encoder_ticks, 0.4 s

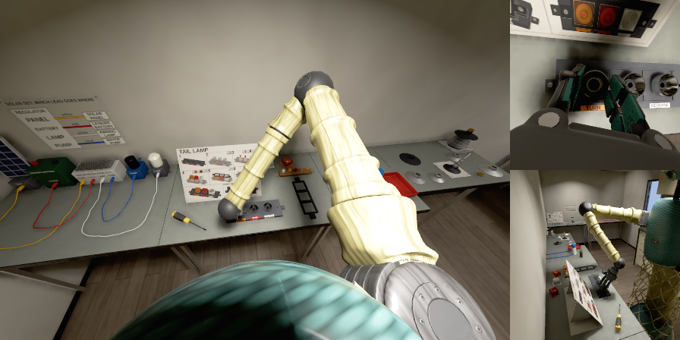R joints 104 22 38 129 -133 -71 -30, 575 -125 53, 45 -24 -86, -48 -88 0, 44. Torso joints 808. Base. Head -22 46. Camera 124 -30 807, 64 -26 -72, -37 -93 0
3232,2299,2477,3513,533,1241,1705,44,808,0,0,2048,1798,2572

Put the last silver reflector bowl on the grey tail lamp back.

3231,2296,2478,3511,535,1242,1705,42,808,0,0,2048,1799,2572
